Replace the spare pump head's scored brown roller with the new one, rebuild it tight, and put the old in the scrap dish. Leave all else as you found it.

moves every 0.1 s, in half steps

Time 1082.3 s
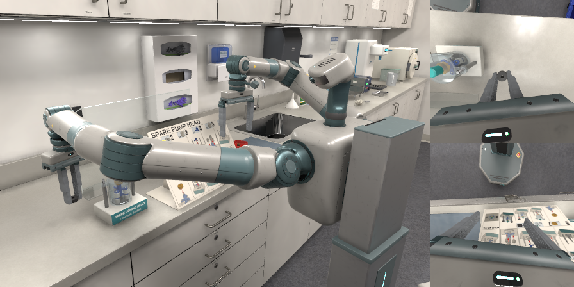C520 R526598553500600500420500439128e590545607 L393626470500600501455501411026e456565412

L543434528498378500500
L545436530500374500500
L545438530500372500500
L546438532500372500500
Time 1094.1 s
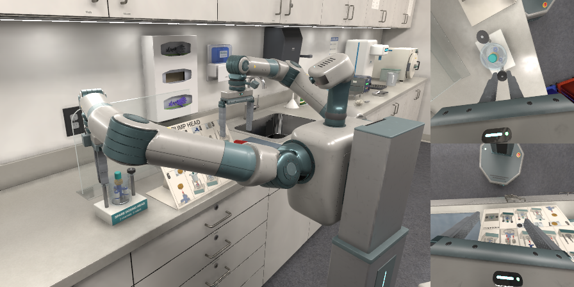C520 R526598553500600500420500439128e590545607 L412618484500600500545500411026e459557413

L504498500500654500500
L504498500500654500500
L504498500500654500500e490520504
L504498500500652500500
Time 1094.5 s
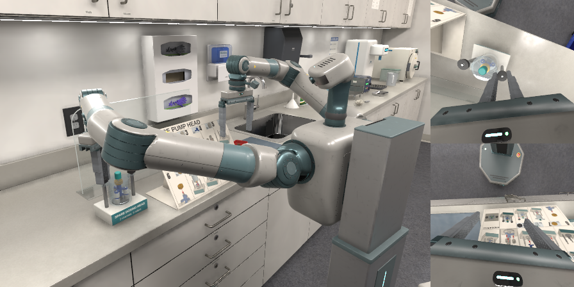C520 R526598553500600500420500439128e590545607 L412618484500600500464500407026e458559413

L504498498500652500500
L504498500500654500500
L504498498500654500500
L504498500500654500500
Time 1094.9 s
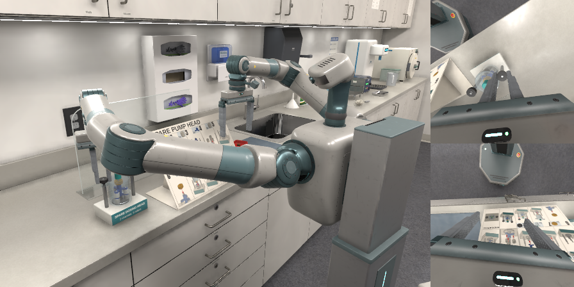C520 R526598553500600500420500439128e590545607 L412618484500600500407500463026e457562412

L504498500500654500500
L504498500500654500500e492512506
L504498500500654500500
L504498500500654500500
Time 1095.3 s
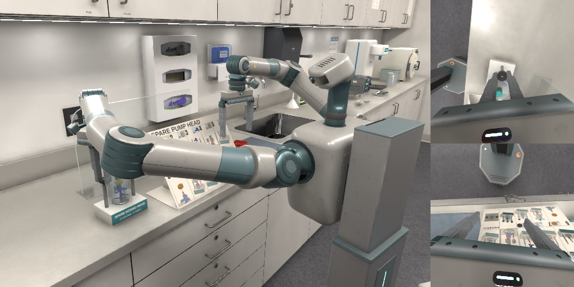C520 R526598553500600500420500439128e590545607 L412618484500600500406500535026e456564412

L504498500500654500500
L504498500500654500500
L502498500500654500500e494510506
L502498500500654500500
